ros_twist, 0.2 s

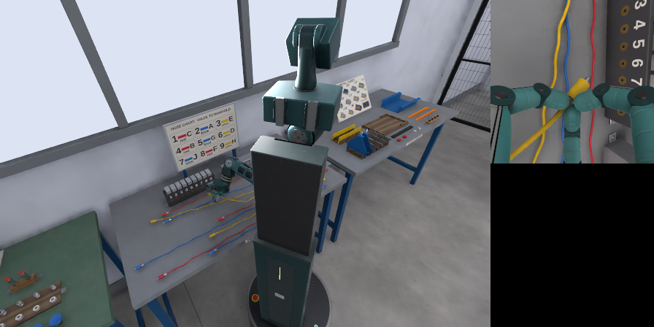R 81 484 80, -5 62 -79, 84 45 31, 7, tips 0 -13 136, 10 6 134, -9 5 137. Base. Camera -661 -160 1030, 69 39 -62, 43 -90 -8

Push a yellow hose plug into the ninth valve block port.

twist: {linear: {x: 0.070, y: 0.015, z: 0.006}, angular: {x: 0.08, y: 0.02, z: -0.69}}
gripper: {position: 0.000}
thumb: {thumb_x: 0.000, thumb_y: 0.000, thumb_z: 0.000}
index: {index_x: 0.000, index_y: 0.000, index_z: 0.000}
middle: {middle_x: 0.000, middle_y: 0.000, middle_z: 0.000}
cmd_vel: {linear: {x: 0.000, y: 0.000}, angular: {z: 0.00}}
